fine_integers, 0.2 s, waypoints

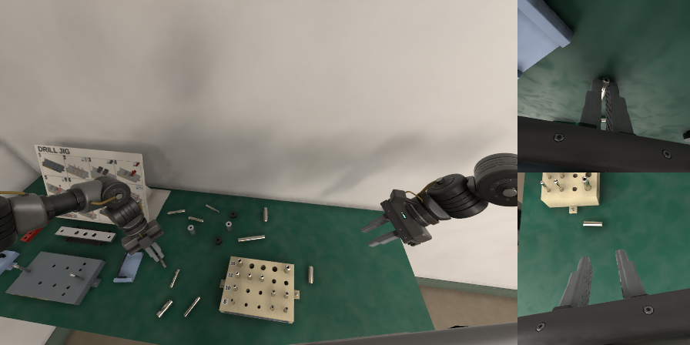R 350 -330 210, 0 57 -82, 100 0 0, 30. L 421 326 15, -35 -27 -90, 62 -79 0, 7. Base. Camera 130 -6 726, 68 -5 -73, -8 -100 0
35000,-32996,20980,-18702,-18720,-5897,2981,42057,32566,1538,27651,9583,-6436,665,0,0,0

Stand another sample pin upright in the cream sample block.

35011,-32916,20971,-18710,-18661,-5876,2981,39783,28416,8034,27372,6065,-5967,0,0,1,7
